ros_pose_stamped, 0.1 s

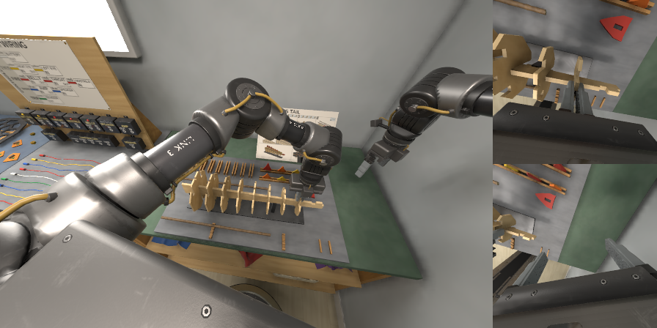R 640 -259 285, 0 0 -100, 71 -70 0, 110. L 514 -54 159, 0 0 -100, 20 -98 0, 5. Base. Camera 124 27 726, 63 23 -74, 34 -94 0
right_pose: {position: {x: 0.6397, y: -0.2594, z: 0.2849}, orientation: {x: -0.923, y: -0.385, z: -0.001, w: 0.000}}
right_gripper: {position: 0.1100}
left_pose: {position: {x: 0.5138, y: -0.0543, z: 0.1587}, orientation: {x: 0.995, y: 0.101, z: 0.001, w: 0.000}}
left_gripper: {position: 0.0054}
base: {forward: 0.0000, left: 0.0000, turn_left: 0.000}

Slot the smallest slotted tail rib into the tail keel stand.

right_pose: {position: {x: 0.6403, y: -0.2595, z: 0.2846}, orientation: {x: -0.923, y: -0.385, z: -0.001, w: 0.000}}
left_pose: {position: {x: 0.5141, y: -0.0542, z: 0.1557}, orientation: {x: 0.995, y: 0.100, z: 0.000, w: 0.001}}
left_gripper: {position: 0.0264}
base: {forward: 0.0000, left: 0.0000, turn_left: -0.001}
